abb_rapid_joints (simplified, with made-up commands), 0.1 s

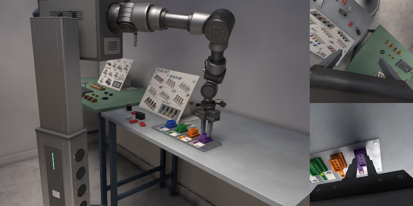R joints 66 89 -124 105 -33 -13 -57, 213 -585 50, 0 0 -100, -40 -92 0, 25. L joints 115 7 -100 89 -84 25 171, 524 61 424, 0 0 -100, 0 100 0, 110. Torso joints 915. Base. Camera -931 -902 503, 86 44 -26, 46 -89 2
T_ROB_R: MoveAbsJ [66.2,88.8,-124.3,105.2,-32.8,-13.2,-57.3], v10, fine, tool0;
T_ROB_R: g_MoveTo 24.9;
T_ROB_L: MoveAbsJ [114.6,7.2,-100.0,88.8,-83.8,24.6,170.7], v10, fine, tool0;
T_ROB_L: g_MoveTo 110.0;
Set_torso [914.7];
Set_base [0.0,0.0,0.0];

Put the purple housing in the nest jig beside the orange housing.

T_ROB_R: MoveAbsJ [66.1,88.6,-124.4,105.0,-32.6,-13.0,-57.3], v10, fine, tool0;
T_ROB_R: g_MoveTo 37.9;
T_ROB_L: MoveAbsJ [114.6,7.1,-100.0,88.7,-83.8,24.6,170.7], v10, fine, tool0;
